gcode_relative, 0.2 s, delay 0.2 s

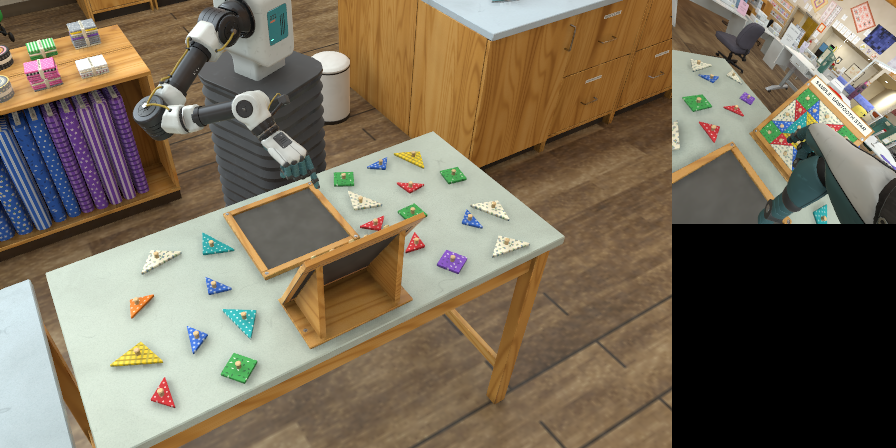R 472 -388 219, 16 2 -99, 99 -1 16, 72, tips 15 -12 123, 15 105 124, 6 44 74, -10 40 66, -21 39 60. Base. Camera 1312 -1281 1182, -46 57 -68, 79 61 -2

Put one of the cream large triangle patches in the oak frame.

G91 G1 X4.8 Y5.6 Z-16.2 A0.0 B0.8 C-1.0 S71.8
